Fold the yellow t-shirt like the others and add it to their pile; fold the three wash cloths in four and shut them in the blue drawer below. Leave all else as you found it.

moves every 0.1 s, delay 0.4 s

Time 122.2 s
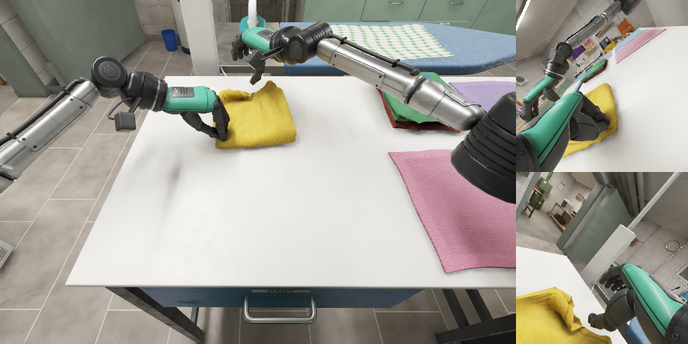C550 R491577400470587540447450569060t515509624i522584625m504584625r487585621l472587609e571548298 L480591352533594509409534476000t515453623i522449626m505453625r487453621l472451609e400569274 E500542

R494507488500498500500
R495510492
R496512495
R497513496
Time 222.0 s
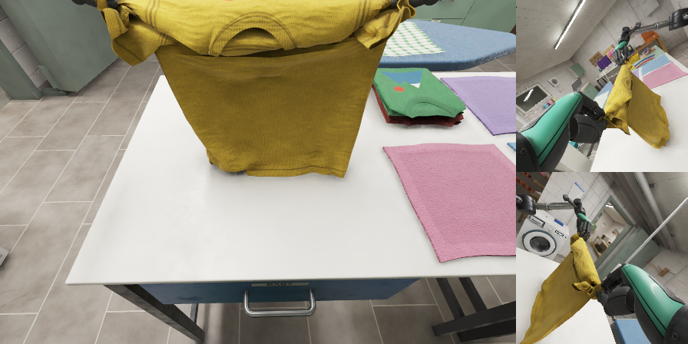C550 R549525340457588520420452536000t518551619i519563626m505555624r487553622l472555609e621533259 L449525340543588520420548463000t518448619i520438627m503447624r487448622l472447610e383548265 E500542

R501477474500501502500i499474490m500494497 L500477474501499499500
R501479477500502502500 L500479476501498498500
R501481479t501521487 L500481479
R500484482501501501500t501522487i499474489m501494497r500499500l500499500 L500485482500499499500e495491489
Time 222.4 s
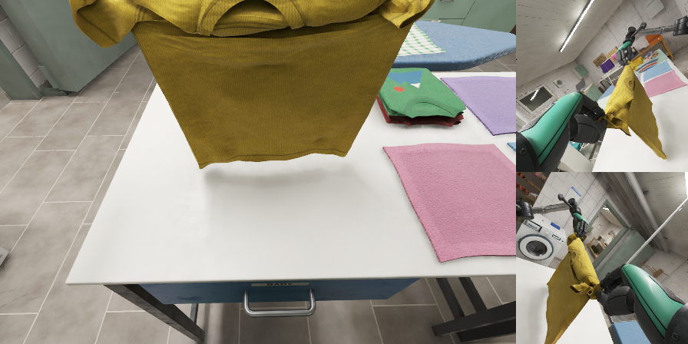C550 R549514329455586522422450538000t519551619i521563626m504553623r487552622l472555609e624531251 L449514328545586522423550461000t518448619i520438627m503447624r487448622l473447610e379544259 E500542

R500487486 L499487486e496491491
R500490490500501501500 L499491490500499499500e497496493
R500494493 L500494493
R501498497m500493497
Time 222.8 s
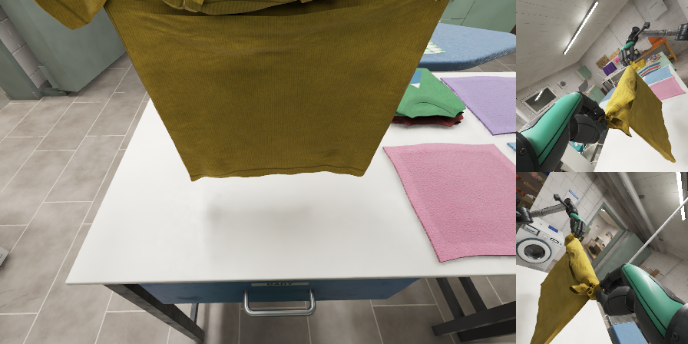C550 R549506319454585524424448539000t519551619i521562627m504553623r487552622l472555609e626529246 L449506319546585524425552460000t518449619i520438627m503447624r487448622l473447610e377541255 E500542

hold
hold
Ri500473489
hold
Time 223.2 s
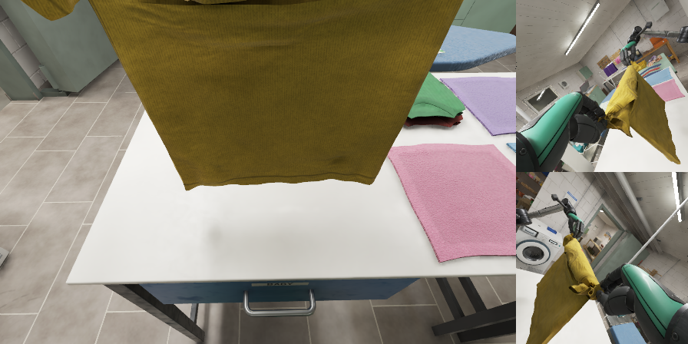C550 R549503316453585525425447539000t519551619i520563627m505553623r487551622l472554609e626529244 L449503315547585525426553459000t518449619i520438627m503447624r487448622l473447610e375539252 E500542

hold
Rt500523486r500499500l501499500
hold
hold
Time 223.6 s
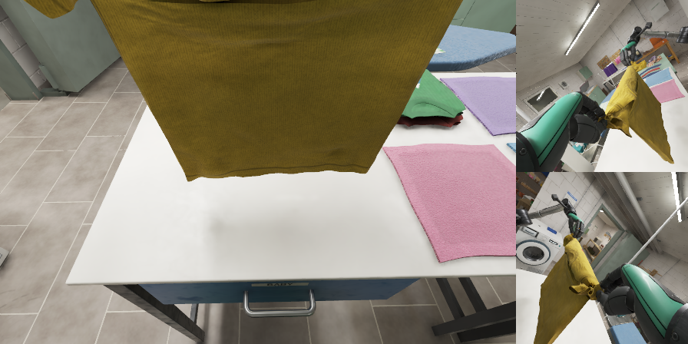C550 R549503316453585524425447540000t520551619i521563627m504552624r487551622l472554609e626529244 L449503315547585525426553459000t518449619i520438627m503447624r487448622l473447610e375539252 E500542

hold
hold
hold
hold
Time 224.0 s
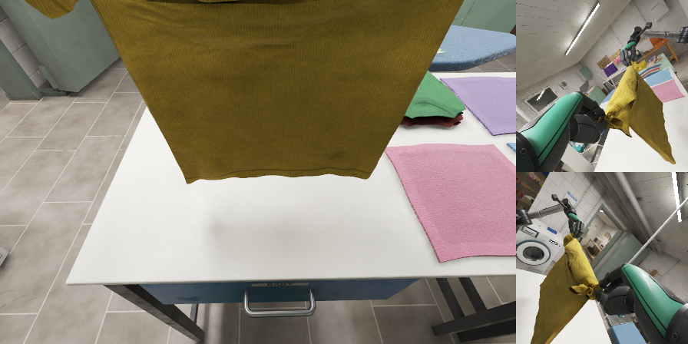C550 R549503316453585524425447540000t520551619i522562627m504552623r487551622l473553609e626529244 L449503315547585525426553459000t518449619i520438627m503447624r487448622l473447610e375539252 E500542

hold
hold
hold
hold
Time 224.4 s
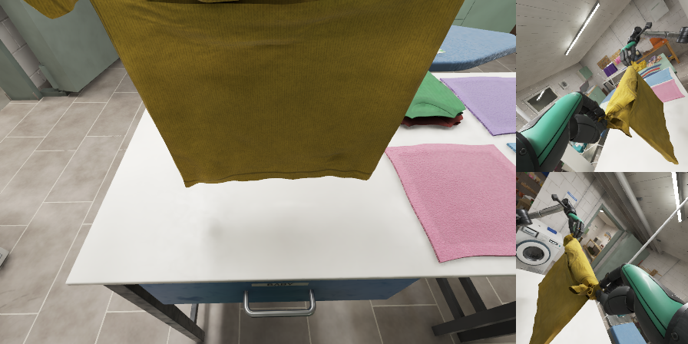C550 R549503316453585524425447540000t520551619i522563627m504552623r487551622l473553609e626529244 L449503315547585525426553459000t518449619i520438627m503447624r487448622l473447610e375539252 E500542

R499500497 L498500497
R498501493 L498501493500501501500
R497502488500499499500 L497502488
R495503483 L495503483500501501500
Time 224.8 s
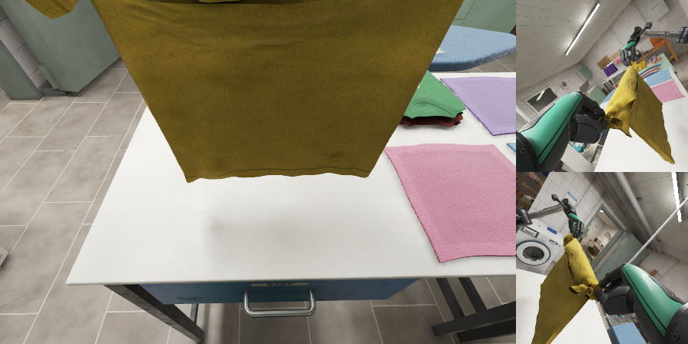C550 R549503316453585524425447540000t520551619i522563627m504552623r487551622l473553609e626529244 L449503315547585525426553459000t518449619i520438627m503447624r487448622l473447610e375539252 E500542

R494504479499498498500 L493504479499502501500
R493505476499498498500 L494505476499502502500e494500475
R492506474499498498500 L494506474499502502500e499513491
R492507474499498498500 L493508474499502502500e503526503
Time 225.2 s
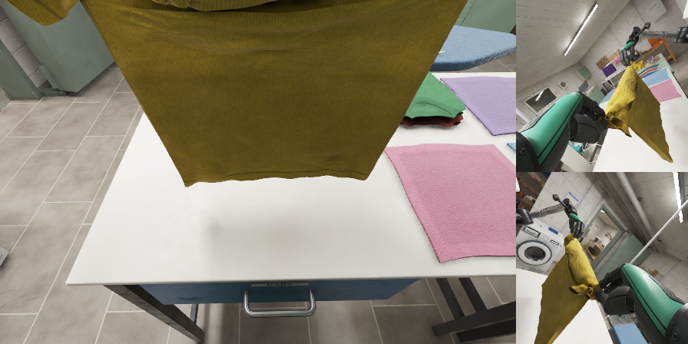C550 R548503312454585524424448539000t520551619i522563627m504552623r487551622l473553609e627529242 L448504312546585524425552460000t518449619i520438627m503447624r487448622l473447610e374539249 E500542

R493508475499498498500 L491509474499502502500
R493509476499498499500 L491509475499502502500
R493510477499498499500 L493510478499502502500
R494510480499498499500 L494510481499502502500
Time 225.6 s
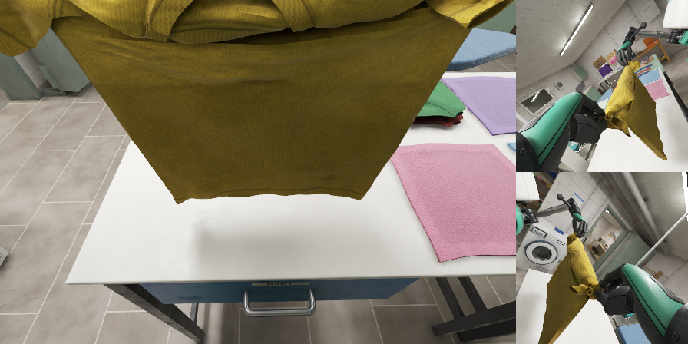C550 R545506302455587522422450538000t520551619i522562627m504552623r487551622l473553609e628529236 L446506302545586523423550461000t518449619i520438627m503447624r487448622l473447610e372539241 E500542

R496510486 L496510486
R498510492499499499500 L497511491499501501500
R499512497e500503493 L499512497
R500514501e500504493 L500514502
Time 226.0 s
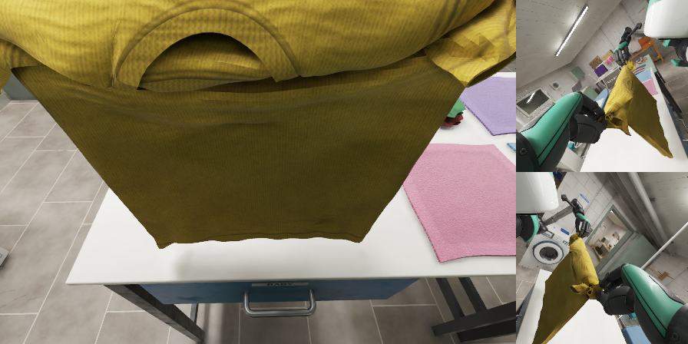C550 R542510293456588520420452536000t520551619i522562627m504551623r487551622l473553609e628529227 L442510292544587521421549463000t518448619i520438627m503447624r487448622l473447610e375552244 E500542

R501517504500501500500 L500516505
R501519507 L500519507500499500500
R500520508 L499520508
R500520510500501500500 L499521509500499501500
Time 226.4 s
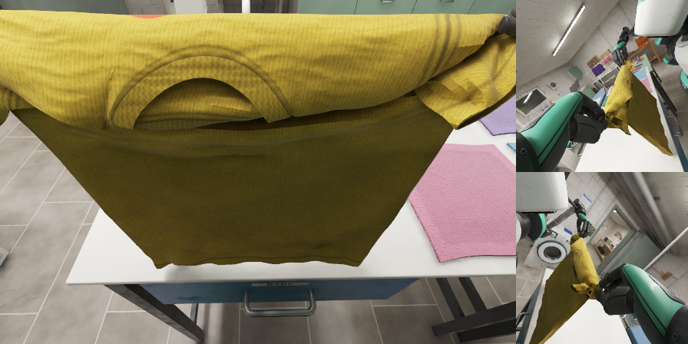C550 R541515290457588519419453535000t520551619i522562627m504551623r487551622l473553609e628530222 L442515289543588520420548464000t518448619i520438627m503447624r487448622l473447610e378559245 E500542

R500521513 L500521512500499501500
R500522516500502500500 L500521516500498501500
R500523521500502499500 L500522522
R500523525 L499523526499498501500
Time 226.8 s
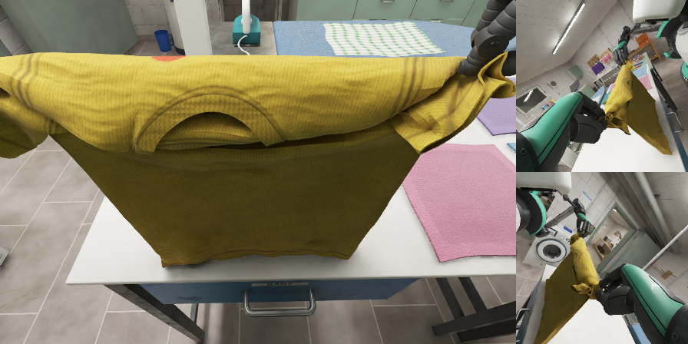C550 R541523292457588519419453536000t520551619i522562627m504552623r487551622l473553609e628530219 L441523292543588520420548463000t518448619i520438627m503447624r487448622l473447610e381566245 E500542

R500523530500501499500 L499524531499498501500
R500524534500502498500 L500524534500498501500
R500525536500502498500 L500525536500498502500
R500525537499502498500 L499524537499498502500
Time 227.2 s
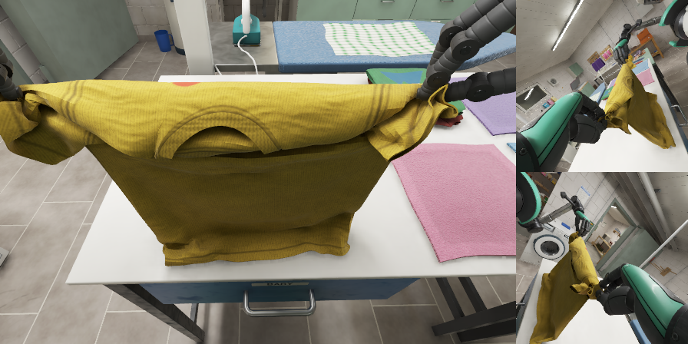C550 R541533301458589520420454538000t520551619i522562627m504552623r487551622l473553609e628530222 L441534301542589520420546461000t518448619i520438627m503447624r487448622l473447610e384573244 E500542

R500524538499502498500 L499523538499498502500
R500523538499502498500 L499523538500498502500
R500523537500501498500 L499523537500499502500
R500523536500501498500 L499522536500499502500
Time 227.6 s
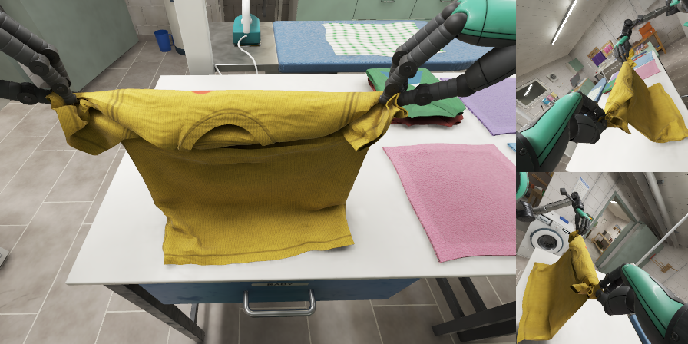C550 R541543314460590519420456540000t520551619i522562627m504552623r487551622l473553609e628531230 L441543313539590520420544459000t518448619i520438627m503447624r487448622l473447610e385574244 E500542

R500522534500501498500e492505528 L500521535499499502500
R500520534499501498500 L500521534
R501519534499501497500 L499520534500499502500
R500521534499500497500 L499520535500499502500
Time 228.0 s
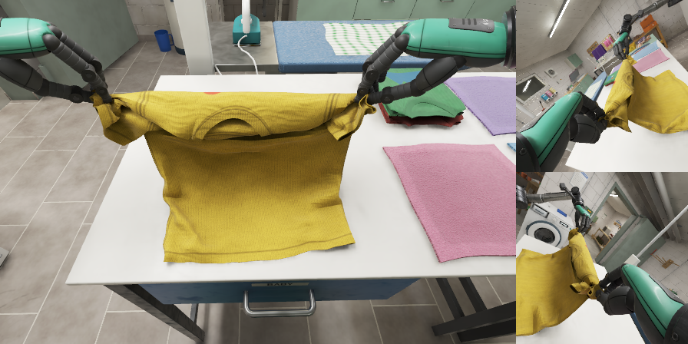C550 R541553329463591518419459542000t520551619i522562627m504552623r487551622l473553609e627534244 L441553328537591519420541457000t518448619i520438627m503447624r487448622l473447610e385572249 E500542

R500520535500500497500 L499519535499500503500
R500520534499501497500 L499520534499500503500
R500519533499501497500 L499519533499499503500
R500518531499500497500 L500518531499499503500
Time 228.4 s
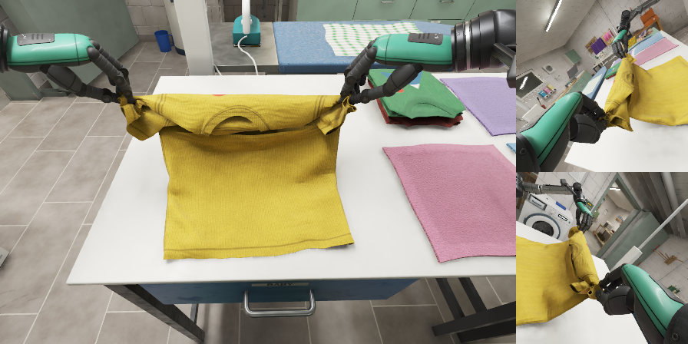C550 R541562344466593517418462543000t520551619i522562627m504552623r487551622l473553609e623538256 L441563343534592518419538456000t518448619i520438627m503447624r487448622l473447610e389572257 E500542

R500518528499500497500e484503522 L500517529
R500518525499501497500 L499517526499500503500
R500518523500501497500 L499518524499500503500
R500520522499500497500 L499519522499499503500
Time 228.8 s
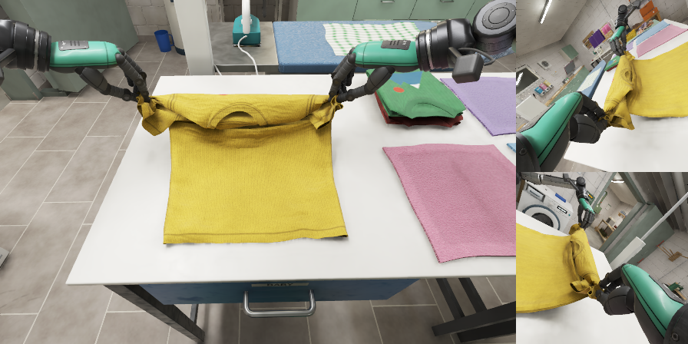C550 R541572359470594515416467543000t520551619i522562627m504552623r487551622l473553609e614542270 L441572358530594515417533455000t518448619i520438627m503447624r487448622l473447610e396571268 E500542

R500520520499500496500 L500520520499499504500
R500518518499500496500 L500519518499499504500
R500514514499501497500 L500514515499500503500
R500510510499501498500 L500509510499500502500
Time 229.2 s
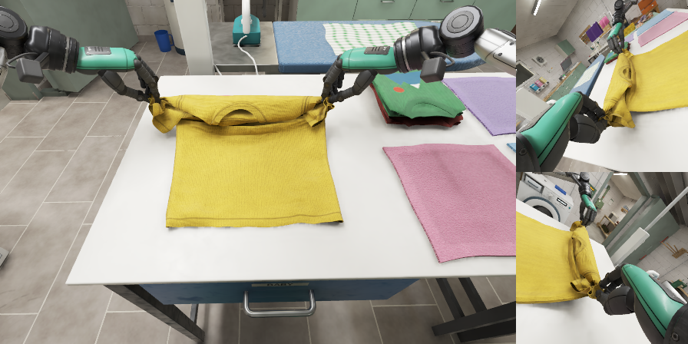C550 R541580369474596513415471544000t520551619i522562627m504552623r487551622l473553609e607544278 L441580368526596513416529455000t518448619i520438627m503447624r487448622l473447610e402569276 E500542

R500505505 L500504504
R500501501500500499500
hold
hold
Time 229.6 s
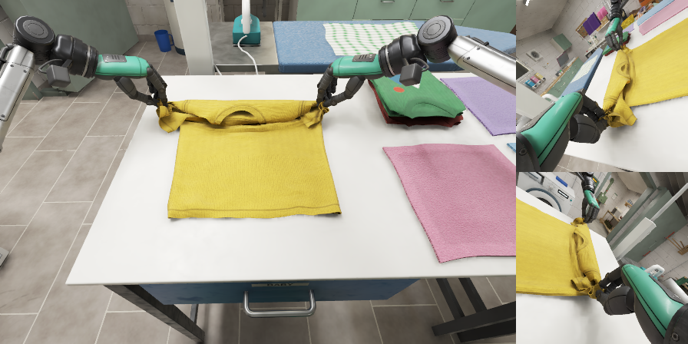C550 R540586375478597511414475545000t520551619i522562627m504552623r487551622l473553609e602546283 L441587374522597511415525454000t518448619i520438627m503447624r487448622l473447610e406567280 E500542

hold
R501500500
hold
Rt500520488i497474489 Lt502480489i499525490m501506497l500499500
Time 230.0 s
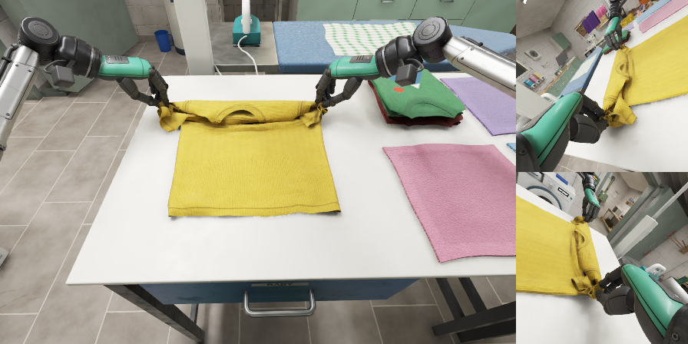C550 R540587376479597511414476545000t520551619i522562627m504552623r487551622l473553609e601546284 L441587375521597511414524454000t518448619i520438627m503447624r487448622l473447610e406567281 E500542

Rt498508496i498482493m500499499r500503500l499503500 L499500500t500492497i500518494m501502499r500498500l499497500
Rt495492503i496492497m500504501r500506500l500506500 Lt497508503i499508497m501498500r500495500l500495500
Rt496485505i494497499m500506502r500507500l500506500 Lt495515505i497504499m500496501r500494500l500495500
Rt497482506i496496499l500505500 L500499500t495517505i498505498l500495500
Rt497485504i498497499m500503501 Lt497513503
R500499500t499492501i499503500m500504500r500504500l500504500 Lt499508501i499497500m500496501r500496500l500495500
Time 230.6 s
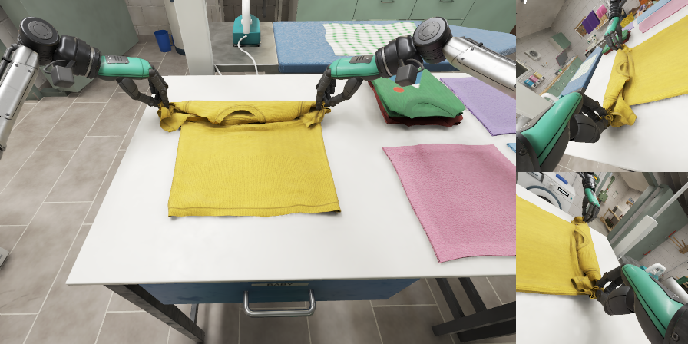C550 R541587376479597511414476545000t519552619i527560626m504552623r487551622l473553609e601546284 L441587375521597511415524454000t520448620i524438627m504446624r487448622l473446610e406567281 E500542

Rt500497499i501504500 Lt500503500i500496500m500497500
R500499500t501500499 L500499500
Rl500501500 Lt501499499
Rt500498500i500504500m500503500r500504500l500504500 Lt501503499i500496500m500496500r500496500l500497500
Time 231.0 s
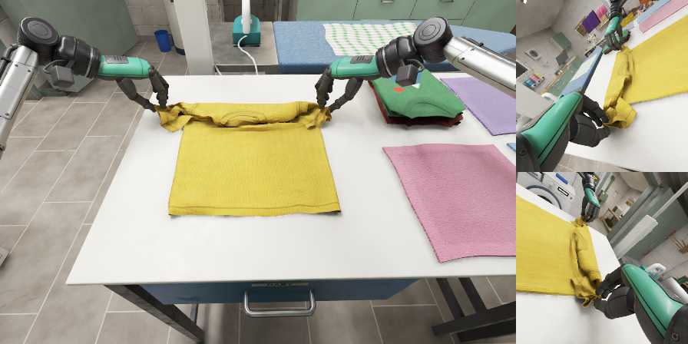C550 R541587376479597511414476545008t515535625i520557625m504558625r487558622l472560609e601546284 L441587375521597511415524454008t514465625i521443625m504442625r487442622l472440610e406567281 E500542

hold
R501499499t500498500
hold
Rt500496500i500503500m500504500r500503500l500504500 L499499499t500503500i500497500m500497500r500497500l500496500
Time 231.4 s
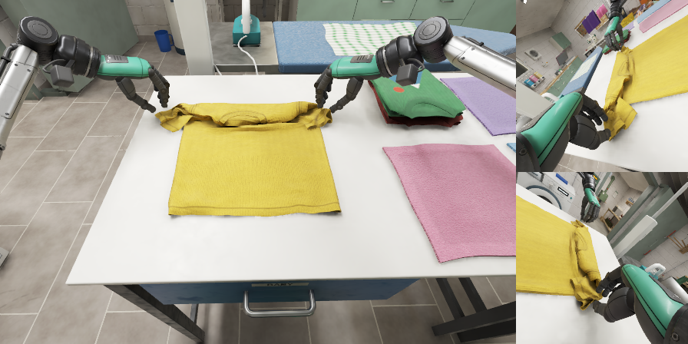C550 R541587376479597511414476545014t515532624i521561625m504561625r487561622l472563609e601546284 L441587375521597511415524454014t515468624i521439625m504439625r487439622l473436610e406567281 E500542

R500499500 Lm500497500
R500497500t500496500i500504500m500504500r500504500l500504500 L499497500t500505500i500495500m500495500r500495500l500494500
R501493500t500496500i500504500m500503500r500504500l500503500 L499494500500499500500
R501489500500501500500t500496500i500504500m500504500r500504500l500504500 L499489500t500505500i500495500m500495500r500495500l500496500
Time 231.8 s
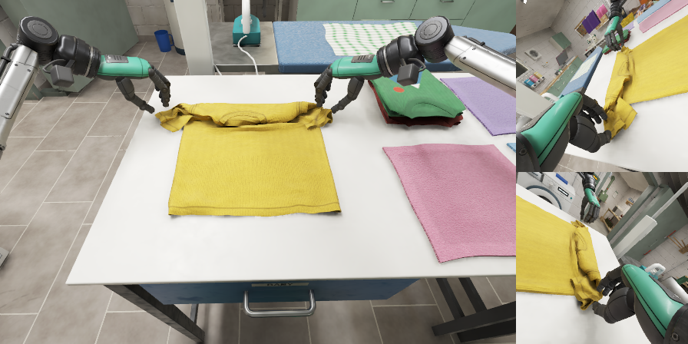C550 R541587375479597511414476545020t515530624i521565625m504564625r487565622l472567609e601546283 L441587375521597511415524454021t515471624i521436625m504435625r487435622l472434610e406567281 E500542

R501485500t500495500i500504500m500504500r500504500l500504500 L499484499500499500500i500496500l500497500
R501483499500502500500i500504500m500504500r500504500l500504500 L499482499500498500500t500505500i500495500m500495500r500495500l500496500
R501483499500502500500t500495500i500504500m500504500r500504500l500504500 L499483500l500496500
R500486499501503500500m500503500e504491499 L501486499500497500500
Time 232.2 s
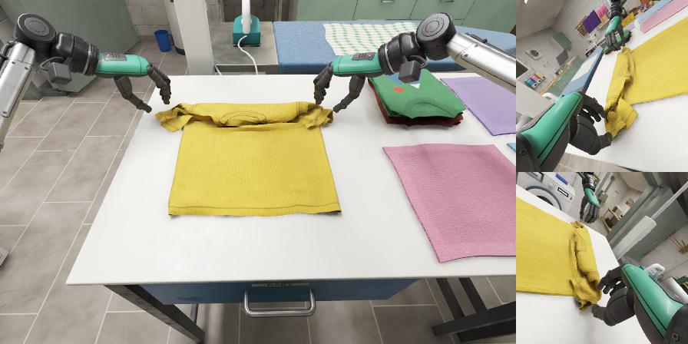C550 R541585376479597511414476545030t515524624i521570625m504569625r487570622l472572609e601545283 L440585375521597511415524453031t515476624i521430625m504430625r487430622l472427610e406567281 E500542

R498489498500503500500 L503489498500497500500
R495491495500504500500i500501500m500501500r500501500l500501500 L505491495500496500500t500502501i500499500m500499500r501499500
R491492492500505500500 L508492493500495500500
R488492490500506500500i500501500m500501500l500501500 L511493490500494500500l500499499
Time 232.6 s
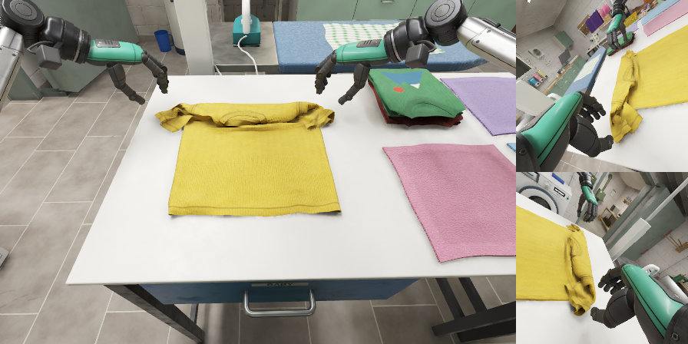C550 R542578376479597512415476548040t515519624i521575625m504575625r487575622l472577609e602543283 L440579375521597512416524451041t515481624i521425625m504425625r487424622l472422610e405565281 E500542

R486492487500507501500 L515492487501493500500
R484492486501508501500 L517493486501492499500l500499500
R483493484501508500500 L518493485500492499500
R482493484500508500500t500499500r500501500 L518493484500492499500i500499500m500499500r500499500
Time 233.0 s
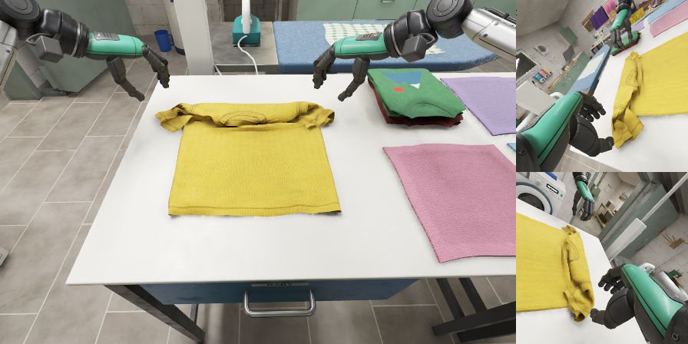C550 R539575373480597513419476553043t515518624i521576625m504576625r487576622l472578609e605540281 L443575373520597513419524446044t515483625i521424625m504424625r488423622l472422610e403565280 E500542

R481495484500508501500 L518494484500492500500
R482494485500508501500i500501500m500501500l500501500 L518495485500492500500t500501500l500499500e493503491
R483495485500508500500e502490498 L518495486500492500500
R485495486500507500500 L516496487500493500500
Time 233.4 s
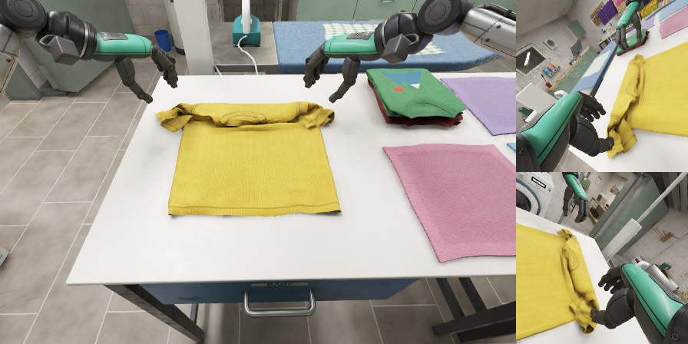C550 R532572368481597516425475561044t515518624i521576625m504577625r487576622l472579609e608538278 L449572367519597516426525438044t515483625i521424625m504424625r488423622l472421609e401569275 E500542

R487497488500506500500 L513496488500494499500
R489498491500505500500t501499500r500501500 L511497491500496499500i500499501m500499500r500499500
R492498494500503500500 L508498494500497500500
R496499496500502500500t500499500 L505499497
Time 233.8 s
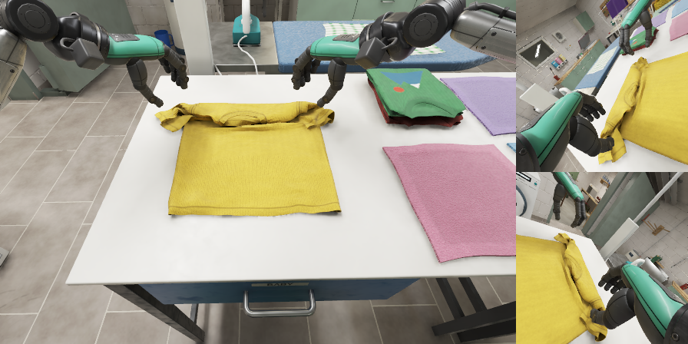C550 R525570361482597518433475569045t514517624i521577625m504577625r487577622l472580609e610534277 L457570361517597519434526429046t515484625i521423625m504423625r488423622l472420609e398571271 E500542

R498499498
hold
L500500499
hold
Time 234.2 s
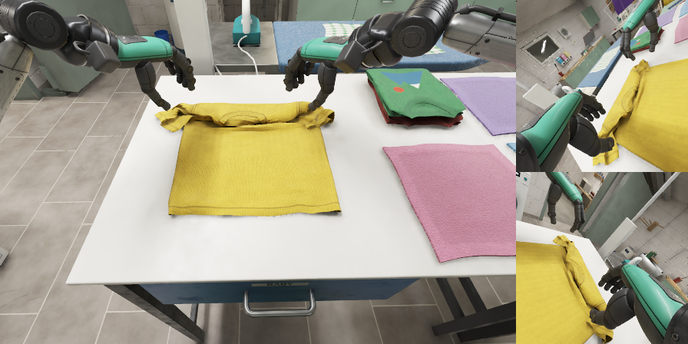C550 R521569358483597520437474573046t515516624i521577625m504577625r487578622l472580609e610533277 L461569358517597520438526426047t515484625i521422626m504422625r488422622l472420609e398572270 E500542

Rt500501500m500499500r500499500 L500500500501499500500t500499500i500501500m500501500r500501500l500501500
R500501500501501501500 L500501501501498499500
R500502501502503502500t500502500i500499500r500498500l500499500 L501502501502497498500t500498500i500502500m500502500r500502500l500502500
R501504502503505502500t500507500i500496500m500498500 L503503502503496498500
R501504503504506503500t500501500i499500500m500499500r500498500l500498500 L504504503504494498500t500497499i500503499r500502500l500502500
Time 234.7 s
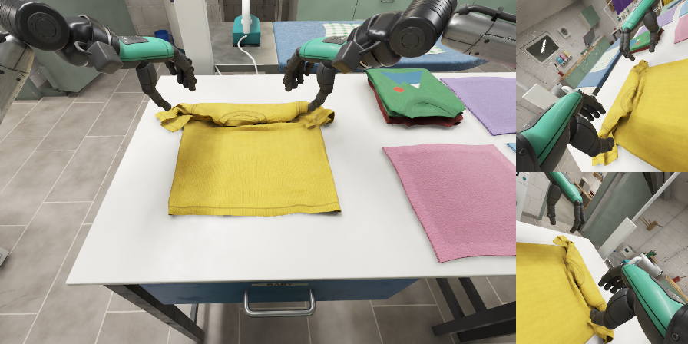C550 R521569358484597520438474574046t515516624i521577625m504577625r487578622l472580609e610533277 L461569357517597520438526426047t515484625i521422626m504422625r488422622l472420609e398572270 E500542

R500505503505507504500t500507499i500497500m500497500 L505505504505493497500t500499500i500501500m500501500
R500507504506508504500t500499500i500499500m500498500r500498500 L505507505506492496500t500498500i500502500r500502500l500502500
R500508504506509504500t500503500i500498500m500499500l500498500 L506507506507491496500t500495499i500504499m500502499
R500508505507509504500t500499500i500499500m500499500r500498500 L506508506507491496500t500499500i500502500m500501500r500502500l500502500
